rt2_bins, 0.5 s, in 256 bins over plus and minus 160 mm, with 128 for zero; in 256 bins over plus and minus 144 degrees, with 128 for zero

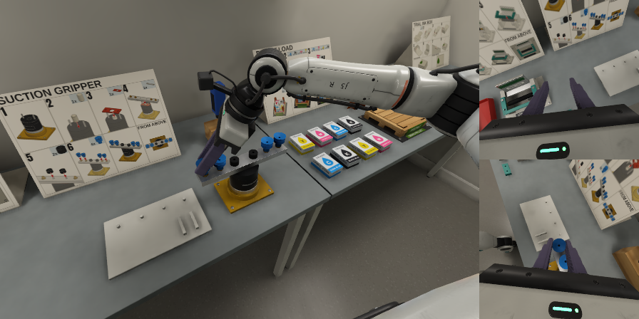R 511 -65 168, 19 49 -85, 93 -36 1, 32. L 456 407 212, 54 -5 -84, -10 -100 0, 55. Base. Camera 147 -28 521, 68 -24 -69, -34 -94 0

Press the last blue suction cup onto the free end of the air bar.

0 128 128 119 128 128 128 219 128 128 128 128 128 128 146 128 128 128
